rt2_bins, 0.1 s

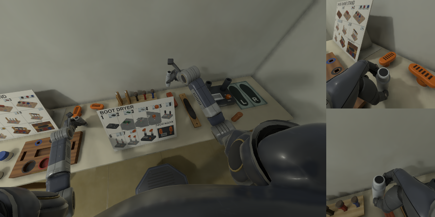R 630 -177 262, 32 48 -82, 83 -55 0, 28, tips 16 24 124, 24 67 125, 6 67 125, -10 43 56, -22 42 51. L 570 465 55, 50 -28 -82, -50 -87 0, 34, tips 15 -22 124, 24 -71 125, 6 -71 125, -10 -40 66, -21 -39 60. Base. Camera 103 -15 743, 54 -13 -83, -23 -97 0

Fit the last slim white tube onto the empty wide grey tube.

0 128 128 128 128 128 128 219 128 128 128 128 128 128 128 128 128 128 128 128 128 128 128 128 128 128 128 128 128 179 128 129 128 128 128 128 128 129 128 128 128 128 128 128 128 128 128 128
